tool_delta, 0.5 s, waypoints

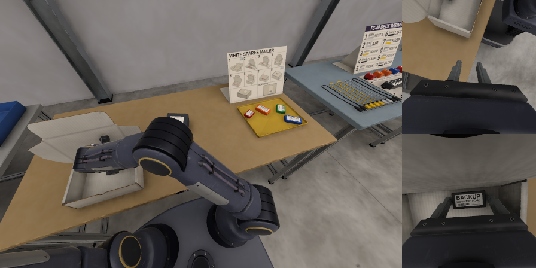R -363 577 270, -11 93 36, 95 0 30, 88. L -576 402 35, 29 94 18, 53 0 -85, 36. Base. Head -18 52. Camera 599, 0 79 62, 100 0 0

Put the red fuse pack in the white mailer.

R529515423499500503497 L500500500500500500500 B500500500
